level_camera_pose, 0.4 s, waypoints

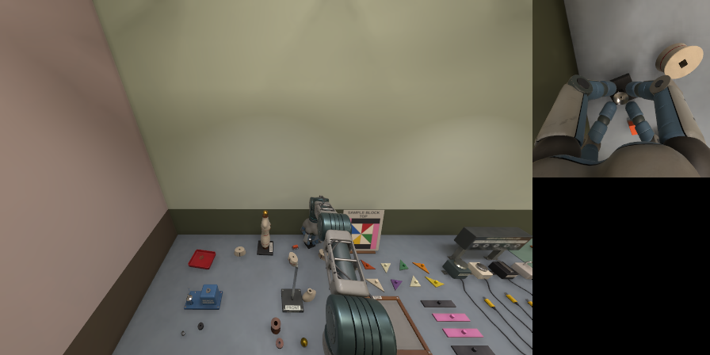R 254 827 696, 0 100 0, -70 0 -71, 28, tips 0 -24 157, 23 0 157, 0 23 157, -24 0 157. Base. Camera 868, 0 51 86, 100 0 0
R564707424500600500430500429028t500500500i500500500m500500500r500500500 B500500500

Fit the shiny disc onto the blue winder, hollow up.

R564707424500600501430500429019t500505500i496500500m500496500r504500500 B500500501
